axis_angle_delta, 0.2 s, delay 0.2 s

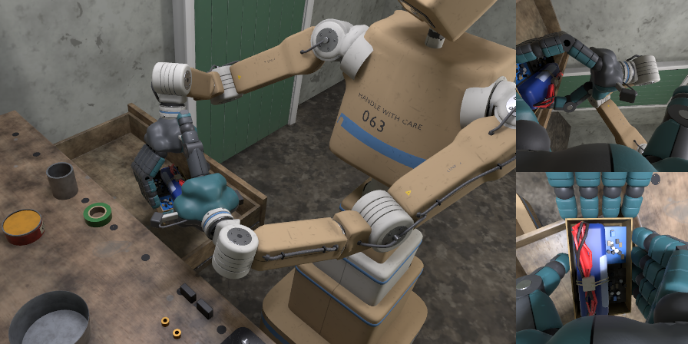R 529 -325 198, 29 29 -91, 90 -39 17, 86, tips 0 -59 180, 43 53 184, 14 53 184, -14 53 184, -43 53 184. L 544 -264 325, -33 -94 -3, -7 0 100, 156, tips 0 119 166, 43 -131 159, 14 -131 159, -14 -131 159, -43 -131 159. Camera 1010 329 961, -59 -48 -65, -68 73 7

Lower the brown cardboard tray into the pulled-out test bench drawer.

right position: -0.3 -0.1 -4.2; rotation: -0.47 0.28 -0.84 0.8; gripper: 7.1; thumb: 0.0 1.0 0.0; index: 0.0 -0.3 0.0; middle: 0.0 -0.3 0.0; ring: 0.0 -0.3 0.0; little: 0.0 -0.3 0.0
left position: -0.3 -0.2 -4.3; rotation: -0.69 0.33 -0.64 1.2; thumb: 0.0 0.0 0.0; index: 0.0 0.1 0.1; middle: 0.0 0.1 0.1; ring: 0.0 0.1 0.1; little: 0.0 0.1 0.1
